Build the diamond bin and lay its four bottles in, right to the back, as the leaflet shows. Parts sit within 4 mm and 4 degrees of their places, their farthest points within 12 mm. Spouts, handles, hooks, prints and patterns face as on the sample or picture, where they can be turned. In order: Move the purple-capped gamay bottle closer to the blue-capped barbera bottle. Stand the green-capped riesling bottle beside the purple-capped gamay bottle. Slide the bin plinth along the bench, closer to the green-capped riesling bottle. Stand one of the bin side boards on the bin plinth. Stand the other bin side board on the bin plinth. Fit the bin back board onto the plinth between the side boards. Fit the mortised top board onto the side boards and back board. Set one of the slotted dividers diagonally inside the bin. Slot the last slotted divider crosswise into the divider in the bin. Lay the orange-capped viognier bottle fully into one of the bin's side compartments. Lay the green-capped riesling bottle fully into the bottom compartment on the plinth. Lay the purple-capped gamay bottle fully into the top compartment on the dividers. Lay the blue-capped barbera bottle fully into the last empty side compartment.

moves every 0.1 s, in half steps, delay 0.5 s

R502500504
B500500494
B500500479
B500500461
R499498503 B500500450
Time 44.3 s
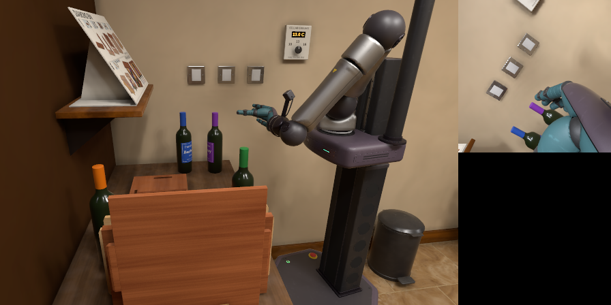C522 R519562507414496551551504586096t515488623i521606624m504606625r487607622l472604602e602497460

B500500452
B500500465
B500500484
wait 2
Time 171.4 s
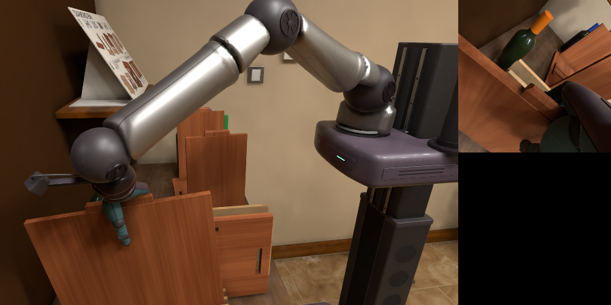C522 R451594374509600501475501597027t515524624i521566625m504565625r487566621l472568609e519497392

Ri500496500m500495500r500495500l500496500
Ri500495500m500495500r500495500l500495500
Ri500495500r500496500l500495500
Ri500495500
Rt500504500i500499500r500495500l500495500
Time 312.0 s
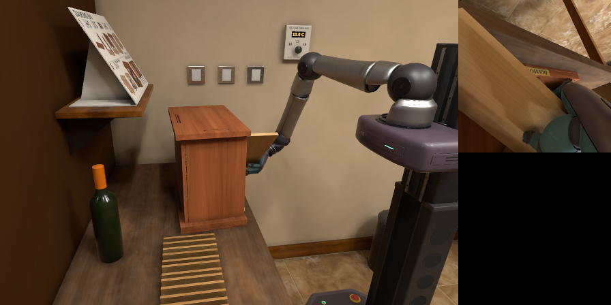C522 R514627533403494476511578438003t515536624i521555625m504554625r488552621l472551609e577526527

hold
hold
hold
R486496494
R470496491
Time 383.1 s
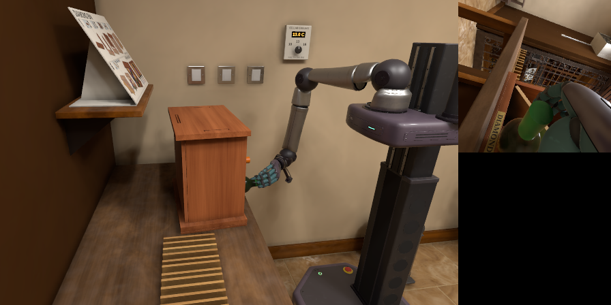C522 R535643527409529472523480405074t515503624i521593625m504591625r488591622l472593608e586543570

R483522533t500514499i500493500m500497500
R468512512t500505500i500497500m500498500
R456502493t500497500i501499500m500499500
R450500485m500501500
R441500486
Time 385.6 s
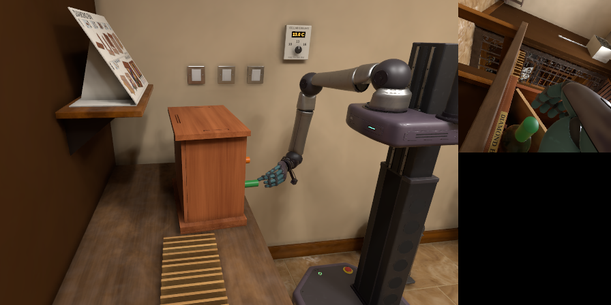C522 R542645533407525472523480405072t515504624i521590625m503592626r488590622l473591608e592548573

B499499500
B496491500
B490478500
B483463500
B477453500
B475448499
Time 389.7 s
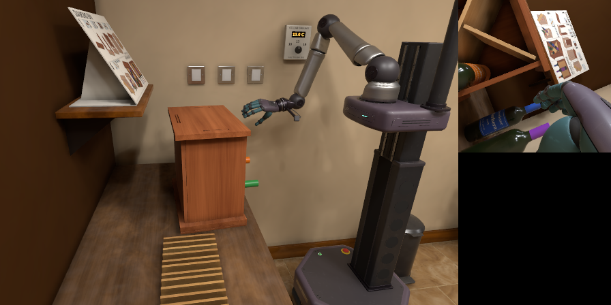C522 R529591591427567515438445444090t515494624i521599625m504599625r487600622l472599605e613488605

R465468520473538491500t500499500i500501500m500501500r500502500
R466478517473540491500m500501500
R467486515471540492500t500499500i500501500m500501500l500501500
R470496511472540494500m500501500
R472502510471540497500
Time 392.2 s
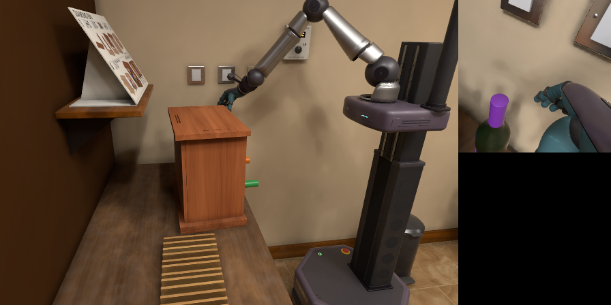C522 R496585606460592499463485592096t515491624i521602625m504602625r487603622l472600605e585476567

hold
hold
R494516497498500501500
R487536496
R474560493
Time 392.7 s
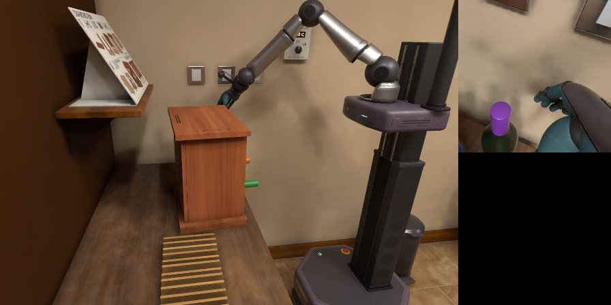C522 R492588607460591494483499598096t515491624i521602625m504602625r487603622l472600605e582480568

R467574492
R464584492500500500500
R465586493
R467580492500500500500
R470572495
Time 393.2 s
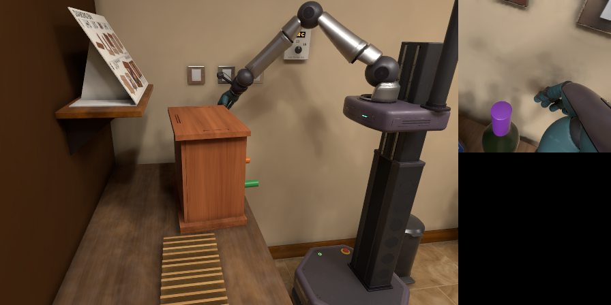C522 R491590606460591493484500599096t515491624i521602625m504602625r487603622l472600605e580482568

R477558494
R484544495
R491524496
hold
hold
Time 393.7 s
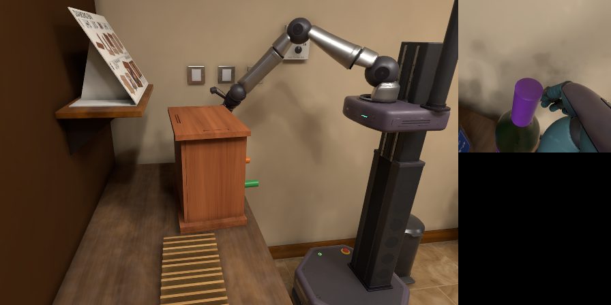C522 R484607605460591493484500599096t515491624i521602625m504602625r487603622l472600605e571497569

Rt500507500i500494500m500495500r500496499l500495502
hold
Rt500506500m500495500r500496500l500495502
Rt500506500i500496500m500495500r500494500l499494502
Rt500507500i500495500m500495500l499494501
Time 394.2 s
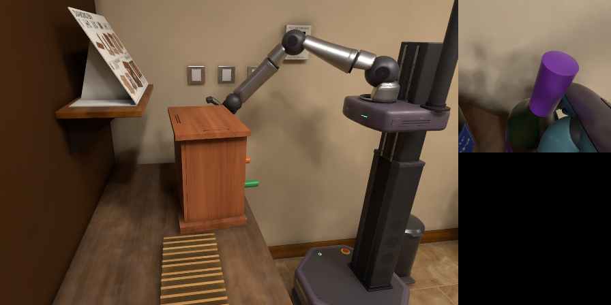C522 R480616604460591493484500599096t515491624i521602625m504602625r487603622l472600605e568506568

Rt500507500i500495500m500495500r500495500l499496500
Rt500506500i500495500m500495500r500495500l499500499
Rt500506500i500501500m500495500r500495500l499503498
Rt500509500i500496500m500498500r500494500l499506498
Rt502528497i500485500m500493499
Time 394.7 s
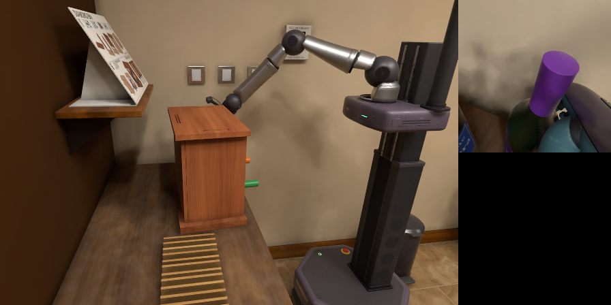C522 R480616604460591493484500599081t515499624i521595625m504596625r487597622l473589609e568507568

Rt503544491i499475499m500488499r500498500
Rt504549487i499472498m500485498
R503496501t504549486i499470497m500483498r500498500l499502499
R501484502l499501499
R501470502i499469497l499501499
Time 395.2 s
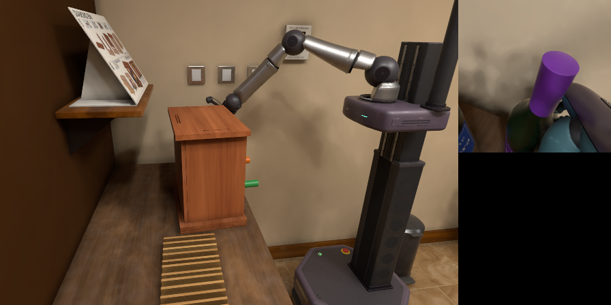C522 R480616604460591493484500599071t515506624i521592625m504591625r487588621l473583611e568507568

R501458502m501482498r500493500l499503498
R501448502
R502456499
R505466497
hold
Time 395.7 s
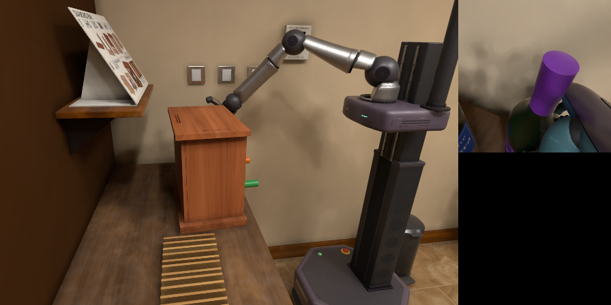C522 R480616604460591493484501599067t515509624i521591625m504591625r487586622l473583611e568506568

hold
Rt507549485l499503498
hold
hold
hold
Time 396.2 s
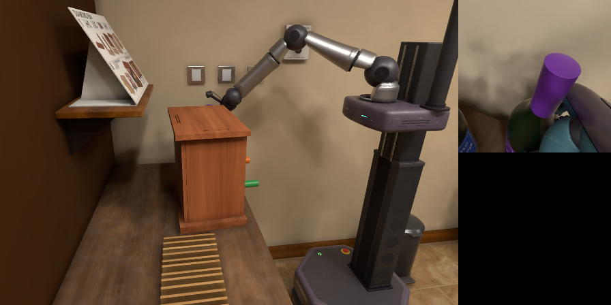C522 R480610604460591493484501599067t513509625i521591625m504591625r487584622l473583611e570502569

R504488498
hold
hold
hold
R507486496504494500500
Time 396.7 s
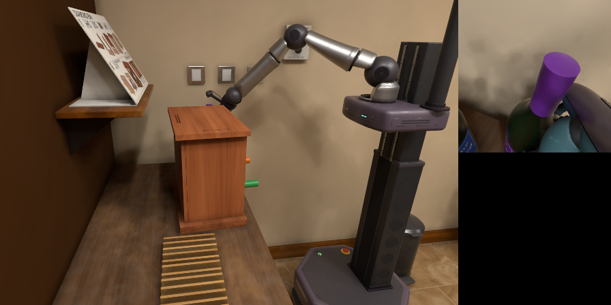C522 R480610604460591493484501599067t515509625i521591625m504591625r487584622l473582611e570501569

R512480494508486498500
R519472488514476497500
R526468484518468495500
R530466480520462494500
R531462482521458493500
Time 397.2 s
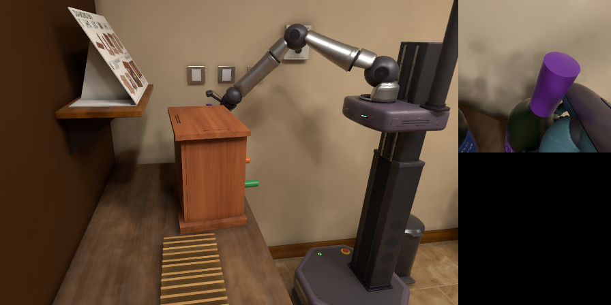C522 R480609604460591493484501599067t515509625i521591625m504591625r487584622l473582611e570501569

R533462481522458495500
R533462481524458494500
R532462479524458494500t503549485r501497499l499503498
R532462479524456494500
R532464479525456496500
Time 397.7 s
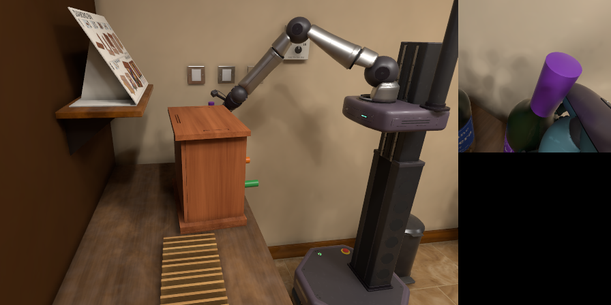C522 R484605602464593495464491593067t516509625i521591625m504591625r487584622l473582611e571495565

R535466477525458496500
R537468476527458500500
R542472472526458502500
R546476472527458504500
R549480468528460506500
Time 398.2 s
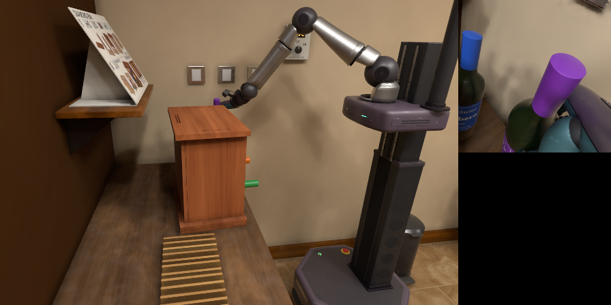C522 R490599598469595500437479575067t516509625i521591625m504591626r487583621l473582611e576486567

R552482466530460509500t502549485r500499500l499504498
R555486463530462514500
R561492462529462517500
R562496459528464519500
R567500459529464521500
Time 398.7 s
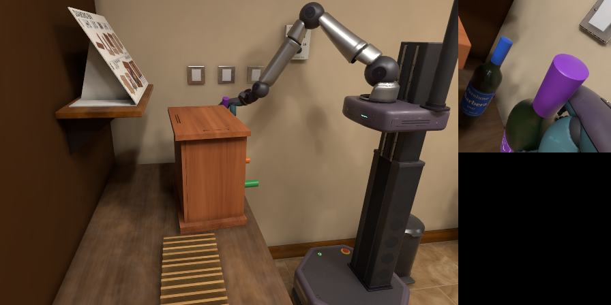C522 R498595594468594508418468548067t516509625i521591625m504590626r487583621l473582611e585481576

R568504458528466524500e508534537
R570506457528466524500
R570508457527466526500t500550485m501485498r501499500l499503498
R570508457528466528500r500498500l499503498
R570510457528468528500
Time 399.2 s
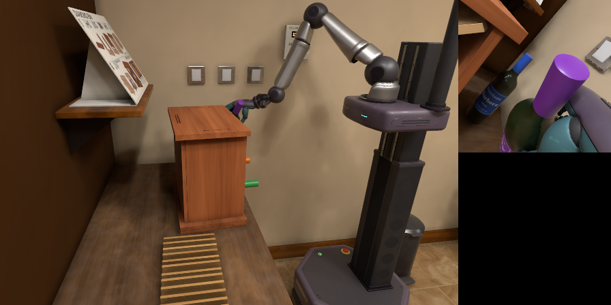C522 R509594587456588517413454517067t516508625i521590625m504590626r487583621l473583611e591481583

R570510457528468528500
R571510459528468528500t499550485i498471497r500501500l499503498
R571510459528468528500
R570510461526468529500
R570510461526466529500r500499500l499504498
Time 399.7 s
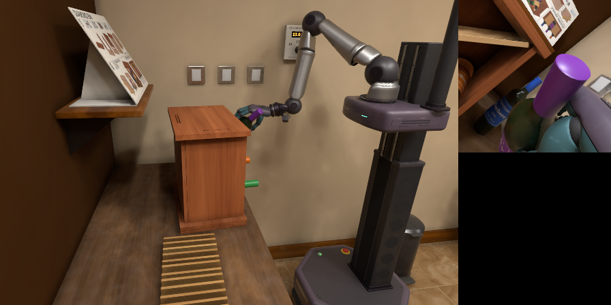C522 R522597578438576519422440486067t517508625i522590626m505589626r488582621l474582611e592488590

R567512461527466531500
R567512461529466530500
R567510461529468530500t498551485r500501500e499566521
R568506458528466528500e524554537
R566502454525466527500e537542546
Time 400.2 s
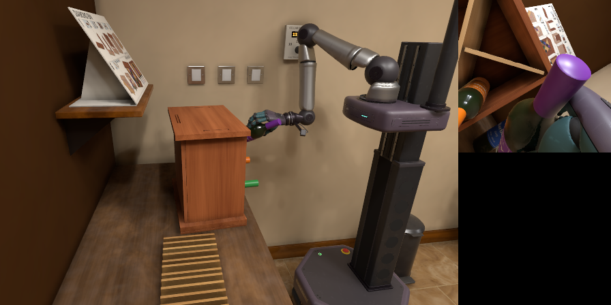C522 R535600569422560516440433457067t517507625i522589626m505589626r487583621l474582611e589500595

R564494449525462526500t497551485r500499500l499503498e526528529
R561488444524460524500
R557478437522458520500
R555472431520456517500t496551485r500501500l499504498
R553464428519456515500
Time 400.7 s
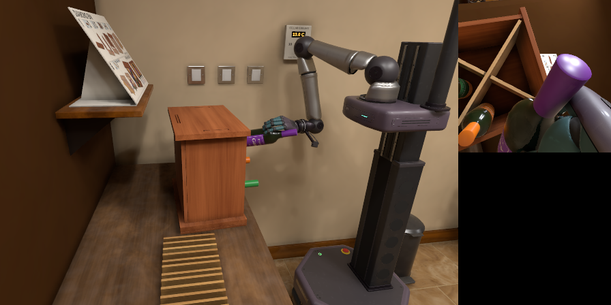C522 R549603561410543505465435432067t518507625i522589626m505589626r487583621l474582611e587512598

R550462427518456513500
R531464430515460512500r500499500l499503498
R509470439513468511500
R479480455507480510500
R465488471r500501500l499504498
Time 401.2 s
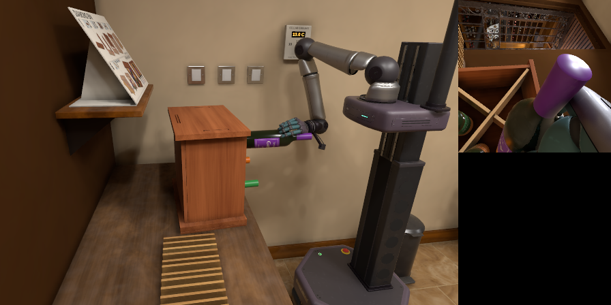C522 R561600548407533483495444417067t517507625i522590626m505589626r487582621l474582611e588514600

R470494486
hold
R497494499t495551485r500499500l499503498
hold
R502494499
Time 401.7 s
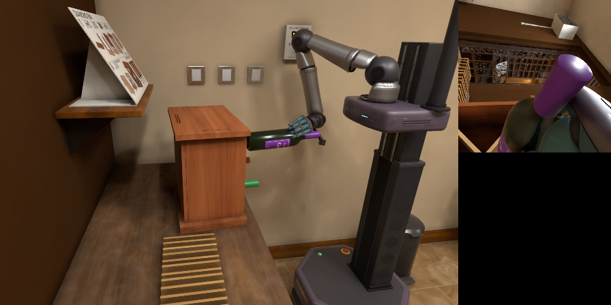C522 R563595534412531465518453414067t517508625i522590626m505589626r487582621l474582611e582505591

R502494499497500508500r500501500l499504498
hold
hold
Rr500499500l499503498
hold
R504496500499500507500
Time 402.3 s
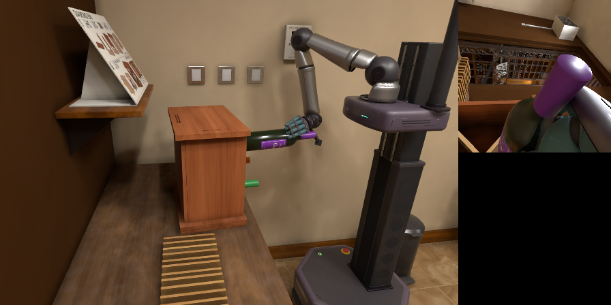C522 R560595533412531465518453413067t517507625i522590626m505589626r487582621l474582611e581504589

hold
Rm501486497r500502500l499504498
hold
hold
R487492497500498504500t495550485i498471497r500496500
R469488493501498506500
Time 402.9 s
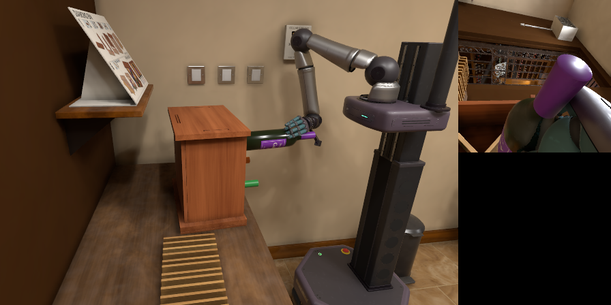C522 R560595533411530464519453414067t517507625i522590626m505589626r487582621l474582611e581505589

R447486489
R434488485501498506500r500503500
R423490481
R417494478
R414496477t497550485r500498500
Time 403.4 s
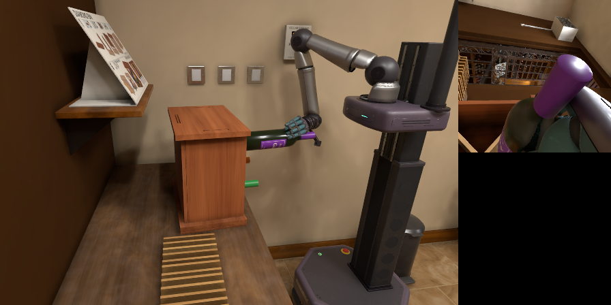C522 R559595533411530464519454414067t516508625i524590626m507590626r487582621l474583611e581505589

R412498478r500495500
R412496478
R412496478t498550485r500502500l499503498
R417496480
R426500482
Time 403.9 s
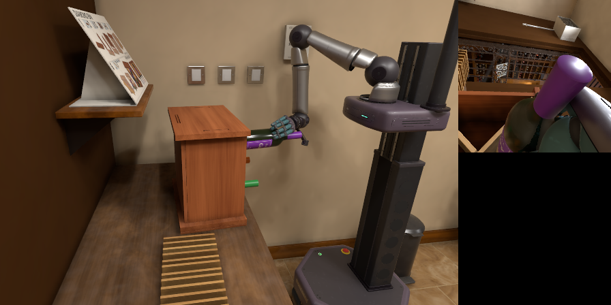C522 R544594530412530463521455413067t515508624i524590626m507590626r487583621l474583611e578501583

R438504485i496471497m498485498r500499500l499503498
R451510487t499550485r500497500l499503498
R463512490
R476516492r500502500l498504498
R487516497
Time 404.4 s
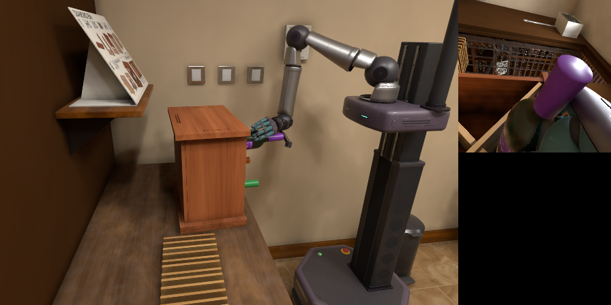C522 R525595525412530463521455413067t515508624i524590626m507590626r487583621l474582611e574502577

R496514497
R502510499r500497500l499503498
Rm500485497r501495500l499503498
hold
Rt501550485i497470496r501500500l499504498
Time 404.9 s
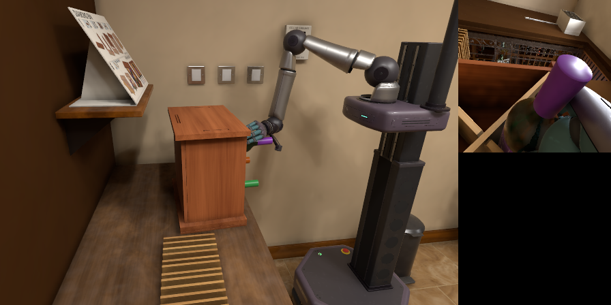C522 R515598523412530464521455413067t516508625i523590626m506590626r487582622l474582611e571506574

hold
hold
R503498501t503549485r500496500l499503498
R503500501502500499500t502538492i497477499m500488499r500496500l500499500
Rt500513499i499492500m500496500r500499500l500501500
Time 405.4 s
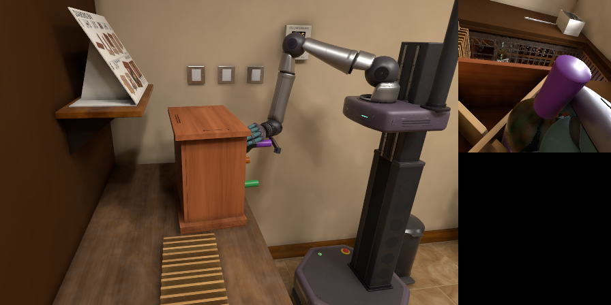C522 R515600522411529463521455413067t513508624i523590626m505590625r487582622l473582611e570509574

Rt500499500i500501500m500501500r500502500
R503500501499500503500t500497500i501503500m500503500r501504500l499506499
Rt500495500i500505500m500505500r501506500l499506498
Rt501480498i499511500m500515500r500516500l500512496
Rt502485499m500512500r500513500
Rt502492499i499505499m499505499r500509500
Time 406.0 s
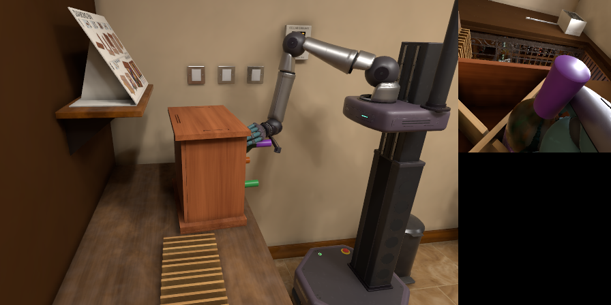C522 R515600522412530464521455413069t513507624i522591626m505591625r487583622l474581611e570508574

R502500499501500502500t501502501i499497500m499496500l499507497
R502500499507500501500t501503501
R502498499516498501500i500503499l499504498
R500498500527498500500t500502500i500505498
R499498498536498500500i500505498
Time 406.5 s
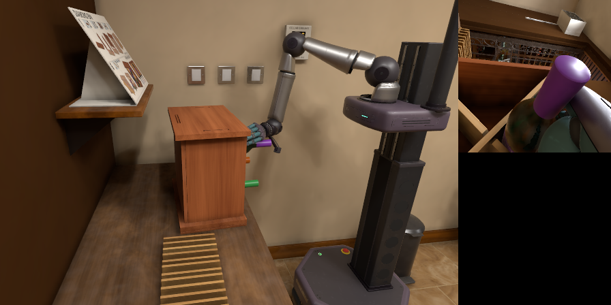C522 R515600523412529464521455413096t514490623i522602625m505605626r487599622l473594607e570509574

R499498494543498500500i500504497
R499498494547496500500
R502496495549498504500i500500498
R503496496549498508500i500498501
R503496496548500511500
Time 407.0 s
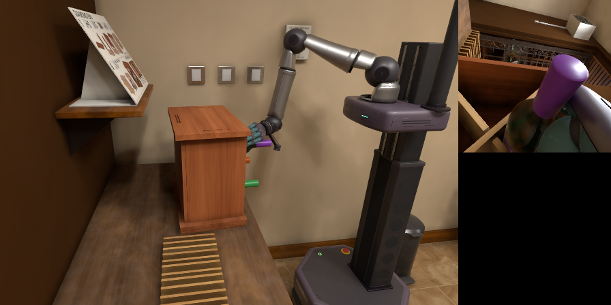C522 R515600522412533466522464409092t515493624i521600626m504601626r488600622l473598606e570505572

R503498496548500511500
R503498496548500511500
R504500498548500511500
R504500498547500512500
R504500498547500512500
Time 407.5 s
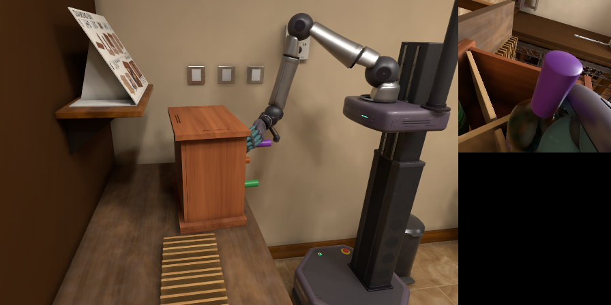C522 R514600522412541477524497403093t515494624i521602624m504601626r488600622l473598606e571492561

R504500498547500512500
R503500496548500511500
R503500496548500511500
R504500498548500511500
R504500498547500512500
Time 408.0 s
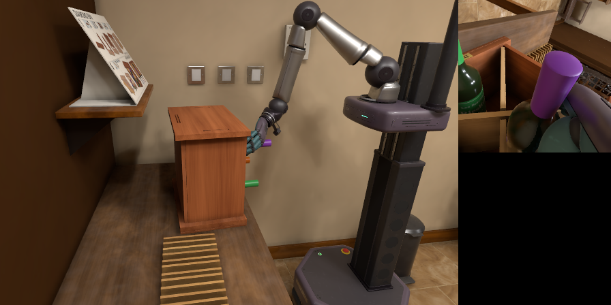C522 R514600522408538491522533408092t515494624i521600625m504601626r488600622l473598606e573483550

R504500498547500512500
R504500498547500512500
R504500498544500511500
R502500499536500508500e513508421
R503500501526502507500
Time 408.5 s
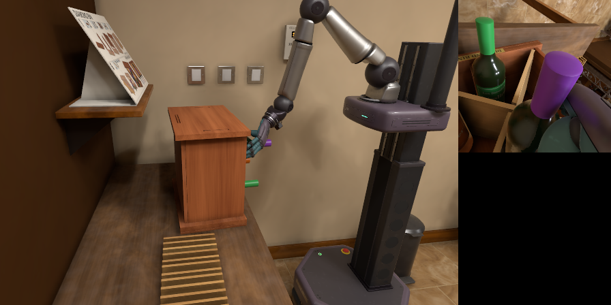C522 R514600522405532503519564425092t515494624i521600625m504601626r488600622l473598606e576478535

hold
hold
hold
Rt500506500i500495500m500496500r500496500l500495502
R501498502500500500500
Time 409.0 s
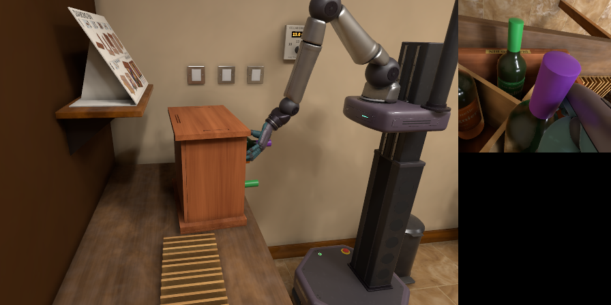C522 R514600521403522511513585449092t515494624i521600625m504601626r488600622l473598606e578478515

Rt500505500i500495500m500496500r500496500l499495502
Rt500505500i500496500m500496500r500496500l499494501
Rt500506500i500495500m500496500r500496500l499496500
Rt500506500i500495500m500496500r500496500l499498500
Rt500501500i500495500m500495500r500496500l499501499
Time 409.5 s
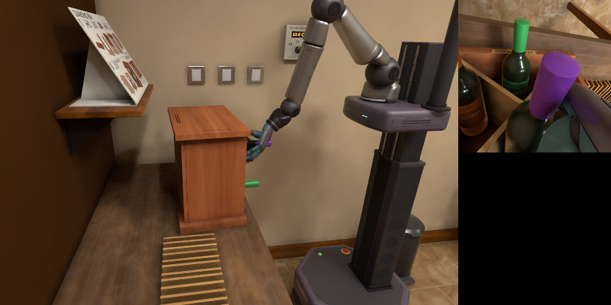C522 R514600521403520513512587452086t515497624i521597626m504599626r488598622l473594607e579479511

Ri500495500m500495500r500496500l499503498
Ri500501500m500495500r500496500l499503498
Ri500501500m500495500r500496500l499508498
Rt500502500i500499500m500500499r500495500
Rt501521500i500489500m500496499
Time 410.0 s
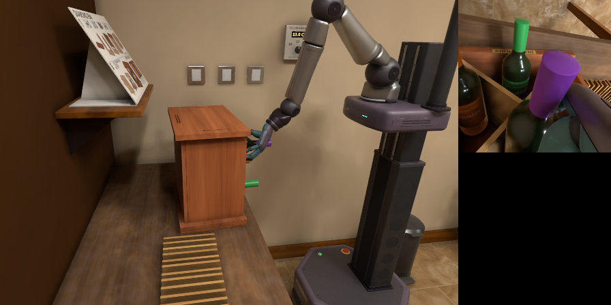C522 R514600521403520513512587452073t515503624i521590625m504592626r488591622l473583611e579479511

Rt502539495i500480499m500491499l500501500
Rt504551488i499473497m500486498l500498500
Rm500485498
R503496501495500498500t504549487i499471496m501483497r500498500l500498500
R503490501485500497500l500498501
R503490501472500494500r500493499l500497501
